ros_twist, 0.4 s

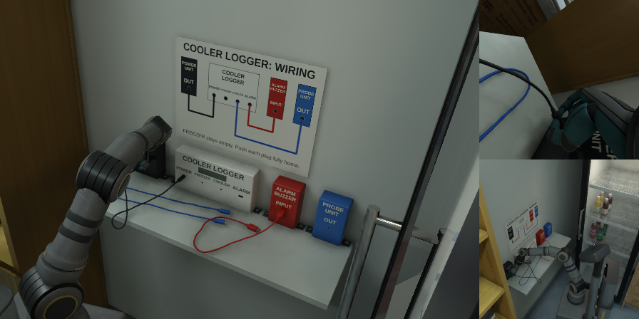R 565 35 43, 33 -6 -94, 19 98 0, 2, tips 15 28 91, 15 47 91, 6 38 53. Base. Camera -459 -454 746, 85 15 -51, 21 -97 7

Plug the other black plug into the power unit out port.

twist: {linear: {x: 0.006, y: -0.001, z: 0.002}, angular: {x: -0.01, y: 0.00, z: 0.01}}
gripper: {position: 0.000}
thumb: {thumb_x: 0.000, thumb_y: 0.000, thumb_z: 0.000}
index: {index_x: 0.000, index_y: 0.000, index_z: 0.000}
middle: {middle_x: 0.000, middle_y: 0.000, middle_z: 0.000}
cmd_vel: {linear: {x: 0.000, y: 0.000}, angular: {z: 0.000}}
